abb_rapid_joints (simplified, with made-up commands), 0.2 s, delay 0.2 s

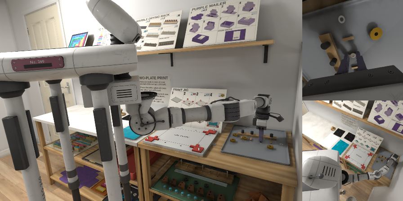R joints 5 91 -98 46 -83 85 -103, 898 205 824, -1 -1 -100, -60 -80 1, 22. Torso joints 592. Base. Camera 238 -739 1326, 5 97 -23, 99 -7 -7
MoveAbsJ [5.2,91.3,-98.5,45.6,-83.2,85.3,-103.3], v10, fine, tool0;
g_MoveTo 21.6;
Set_torso [592.3];
Set_base [0.0,0.0,0.0];

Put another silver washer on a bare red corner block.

MoveAbsJ [5.3,91.2,-98.5,45.9,-83.2,85.2,-103.2], v10, fine, tool0;
g_MoveTo 12.5;
Set_base [-0.1,0.1,0.0];
